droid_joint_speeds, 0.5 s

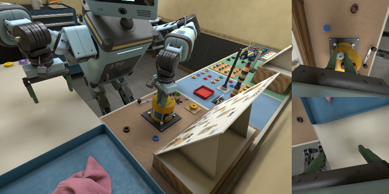R joints 68 128 -22 131 124 -82 20, 295 -439 211, 0 0 -100, 0 -100 0, 110. L joints 148 -4 -110 75 -60 77 148, 513 -76 127, 0 -1 -100, -98 21 0, 22. Torso joints 291. Base. Camera 862 -513 577, -57 55 -61, 66 75 6

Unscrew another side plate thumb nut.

[0.00, 0.00, 0.00, 0.00, 0.00, 0.00, 0.00, 0.00, -0.01, 0.00, 0.01, -0.01, -0.01, 0.01, -0.02, 0.70, 0.000, 0.000, 0.000, 0.000]
